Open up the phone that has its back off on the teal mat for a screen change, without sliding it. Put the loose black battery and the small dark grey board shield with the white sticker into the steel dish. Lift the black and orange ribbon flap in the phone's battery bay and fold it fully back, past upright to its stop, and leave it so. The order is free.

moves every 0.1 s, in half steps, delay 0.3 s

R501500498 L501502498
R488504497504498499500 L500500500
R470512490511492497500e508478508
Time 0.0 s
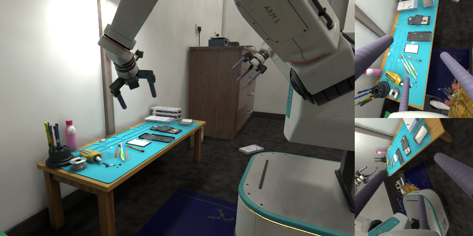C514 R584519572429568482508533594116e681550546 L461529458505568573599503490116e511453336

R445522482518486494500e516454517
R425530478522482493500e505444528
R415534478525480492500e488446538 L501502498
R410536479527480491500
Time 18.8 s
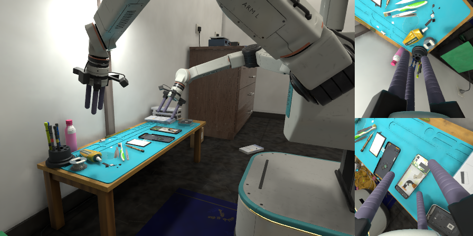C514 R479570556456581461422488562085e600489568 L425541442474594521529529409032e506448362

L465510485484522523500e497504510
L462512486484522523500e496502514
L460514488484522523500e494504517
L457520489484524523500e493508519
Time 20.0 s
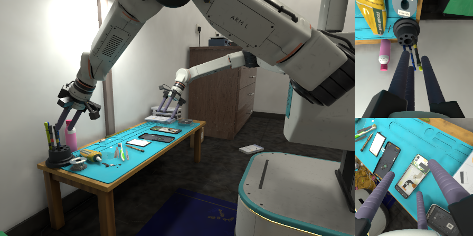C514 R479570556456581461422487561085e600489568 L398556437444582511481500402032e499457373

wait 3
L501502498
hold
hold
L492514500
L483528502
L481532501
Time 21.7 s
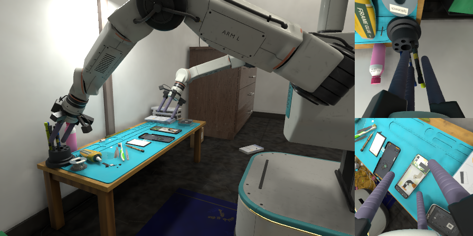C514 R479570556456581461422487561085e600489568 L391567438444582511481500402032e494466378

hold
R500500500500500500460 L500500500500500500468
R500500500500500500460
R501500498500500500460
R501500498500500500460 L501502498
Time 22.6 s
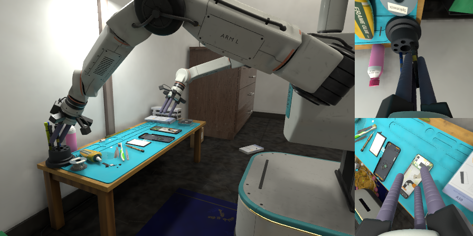C514 R479570556456581461422487561042e600489568 L390568438444582511481500402015e493469378

hold
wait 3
L501498498
L501482498
R500500500 L500464500
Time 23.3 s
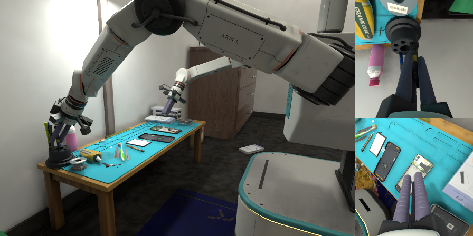C514 R479570556456581461422488561012e600489568 L390568438444582511481500402015e493469378

L502452501
L507452498
L529454493
L554462491501498498500e527448476
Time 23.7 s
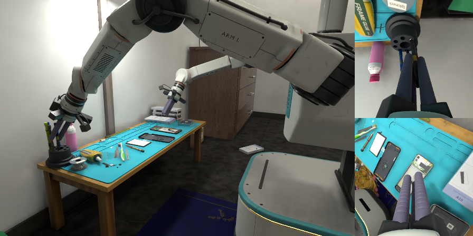C514 R479570556456581461422488561012e600489568 L390565438444582511481500402015e494467377

L576474503504494493500e530448481
L586492520507490487500e526458496
L581506548511486482500e512482518
L567518567513482474500e498504532
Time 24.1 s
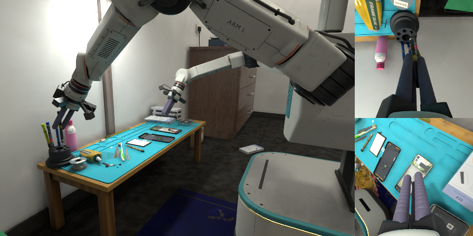C514 R479570556456581461422488561012e600489568 L396554437444582511481500402015e498458373

L561524576513480472500e489516541
L558522577515478473500e490520539
L558522577517478473500e490522539
L557522577517480473500e490522537
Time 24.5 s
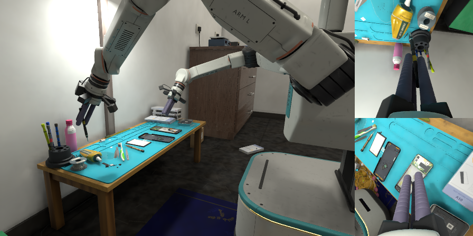C514 R479570556456581461422488561012e600489568 L413554446453588512492509401015e502452375

L555520576515480475500e490524537
L557520577515480475500
L557520577517480475500
R501500498 L557518577517480473500
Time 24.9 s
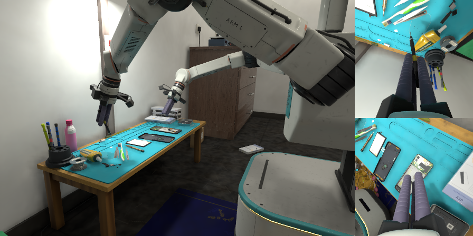C514 R479570556456581461422488561012e600489568 L424558461468593515510519402015e500456384

L557518577515480473500e490534532
R499504498 L556518579517480475500e490534530
R493520494 L555518576517480475500e494530530
R488536489 L555518576517480475500e495532534
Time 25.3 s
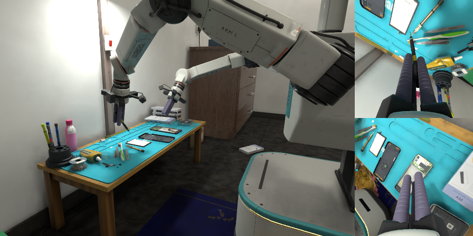C514 R479570556456581461422488561012e600489568 L437562479483596522529526408015e499461392

R484550483 L556518579515480475500e496534532
R482554481 L556516579517480475500
R486550484 L554516578517478473500
R490542489500502500500 L554518578517480475500
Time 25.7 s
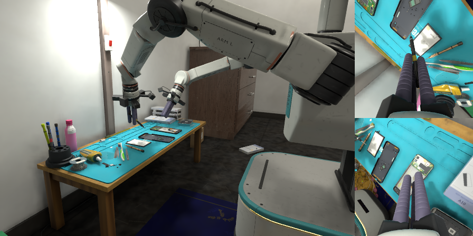C514 R478573555456581461422488561012e598491568 L449566496498595531548528417015e497468400

R495532495 L550526571513484481500
R501522498 L546534563510488484500
R500512500 L534542552506492491500
L525546540e505542530
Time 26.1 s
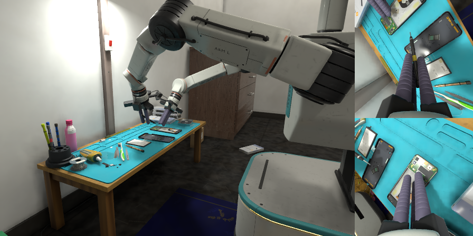C514 R475585552456581461422488562012e593496566 L463570515511589543568525431015e497475407

L519542530e504538524
L515534522502500501500e507526522
L510518511
hold
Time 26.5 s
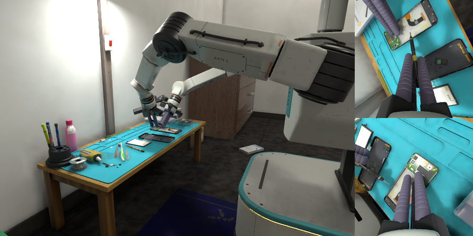C514 R475588552456581461422488562012e592498566 L471579527515586548574522436015e498484415

hold
hold
L500500500
hold
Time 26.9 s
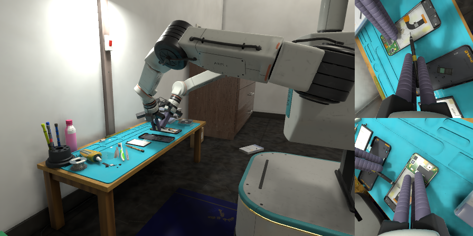C514 R475588552456581461422488562012e592498566 L473584530515586549574523437015e499487418

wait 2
L501502498
L500504500
L500508500502500501500
L500508500
L501508498
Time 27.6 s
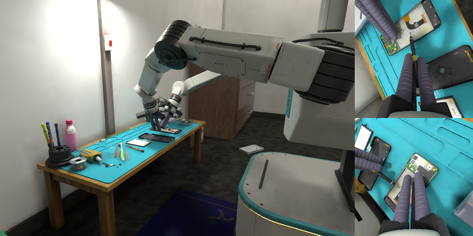C514 R475588552456581461422488562012e592498566 L473584530515586549574523437015e499487418

L501506498
L501508498
L500508500
L500510500
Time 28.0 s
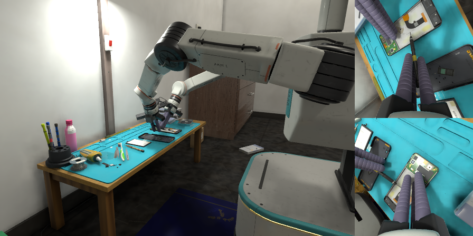C514 R475588552456581461422488562012e592498566 L473585531515586549574523437015e499488418

L502510501
L502510499
L502512499
L502514499
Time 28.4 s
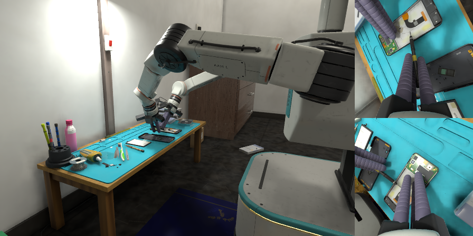C514 R475588552456581461422488562012e592498566 L472586531515585550574524437015e498489418

R500500500 L501500498500500500500
L502498499498500501500
L502498501
hold
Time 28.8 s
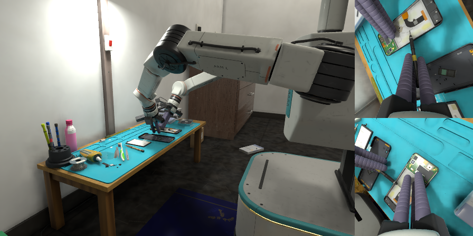C514 R475588552456581461422488562012e592498566 L472587530516585551574524437014e498490418

hold
hold
R501506498 L502502501498502499500
R502510499 L503504503
R503514497 L507504506
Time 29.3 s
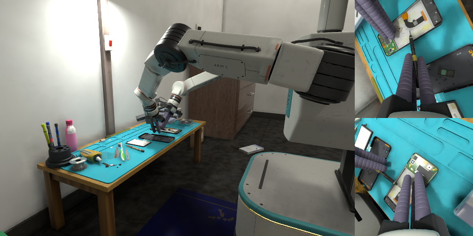C514 R475587552456581461422488562012e592498566 L473587531515586549574524437014e499489418

R503518497 L507504506
L506504508
L506504508
L505504505
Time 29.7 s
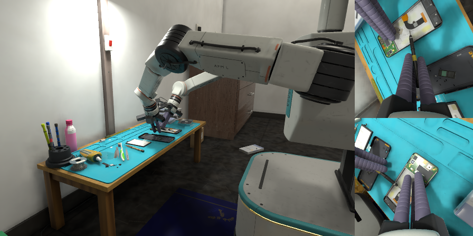C514 R475588552456581461423487562011e592498566 L473587532516586549573523436014e499490419

L505504503
L503500503
L503498503
L503494503
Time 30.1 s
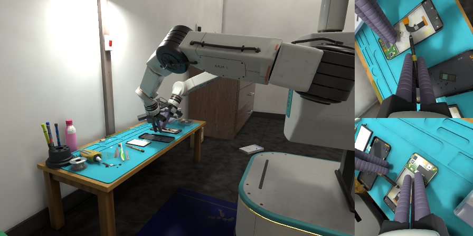C514 R475588552456581461423487562010e592498566 L474587533516586549573523436014e500490421

L505490503
L507486504
R501516496 L511482505
R501508496 L509482498
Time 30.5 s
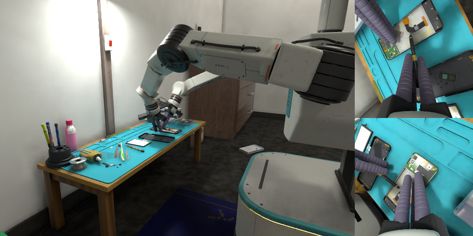C514 R475588552456581461423488562010e592498566 L474586533515587548573523436014e500489421

R501500498 L509480496
R501484498 L512480495
R506466500 L514482493
R523452506 L517482492
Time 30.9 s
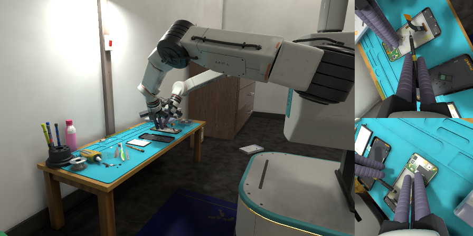C514 R475588552456581461423488562011e592498566 L476583534515586549573523436014e500486421

R544450513 L517484490
R560450518 L517486490
R565452519 L517492490
R567452520 L519496490
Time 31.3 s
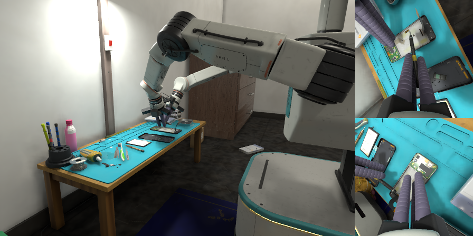C514 R477581553456581461423488562012e596494568 L479579533515586548573523436014e501481419

R569452520 L519496490
R567452520501498498500 L515498491
R563454519 L512500493
R552464515 L512502495
